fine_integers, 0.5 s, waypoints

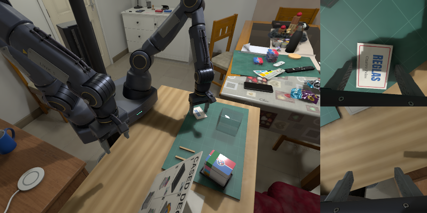R 352 -148 178, 0 0 -100, 10 -99 0, 72. L 367 313 22, 0 0 -100, -43 -90 0, 75. Base. Camera 726 -254 647, -57 48 -67, 67 74 -5
35249,-14840,17803,31328,1620,-45,7242,36687,31275,2222,30586,-6966,-5,7491,0,0,0

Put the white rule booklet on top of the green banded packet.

35252,-14823,17805,31323,1619,-48,7242,36775,31317,2841,30598,-6950,7,4441,-4,0,0
